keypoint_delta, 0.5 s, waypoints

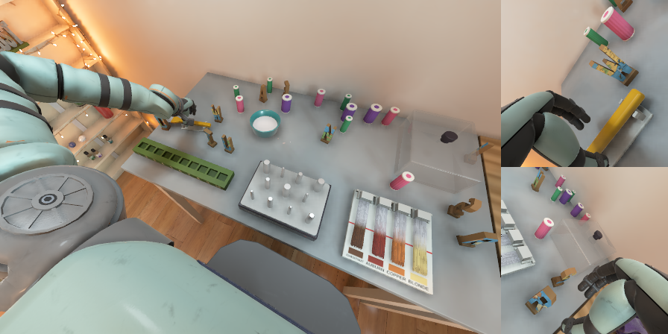R 531 402 59, 0 100 0, 10 0 99, 39, tips 13 14 104, 18 65 105, 4 65 105. L -260 495 521, -19 97 12, -25 7 -97, 44, tips 12 -11 105, 18 -68 106, 3 -68 106. Base. Head 28 52. Camera 1345, -5 85 52, 100 6 0

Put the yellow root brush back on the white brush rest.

R500500499499500496500500505t500500500i500501500m500500500 L490410475491503465509497535t501521499i500479498m500479500 B500500500 E498500
